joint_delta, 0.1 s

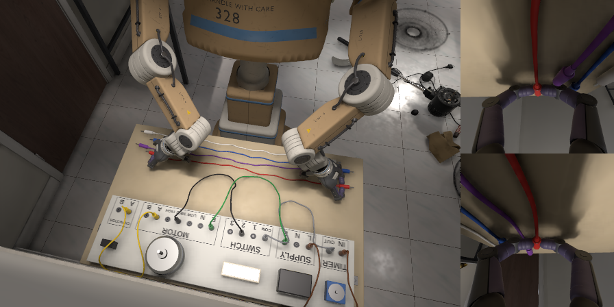R joints 77 -10 -139 50 -82 8 165, 379 -288 2, -10 -61 -79, 98 -18 1, 7, tips 0 -13 129, 0 11 131. L joints 80 6 -133 68 -81 -9 162, 382 358 2, -2 62 -79, -100 -3 -1, 7, tips 0 13 129, 0 -11 130. Torso joints 583. Base. Camera 764 99 890, -44 -12 -89, -20 98 -4

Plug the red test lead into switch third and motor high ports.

R590613599710498444575493t500518488i500472477 L574587556641495494530493t500483488i500527479 B500500500
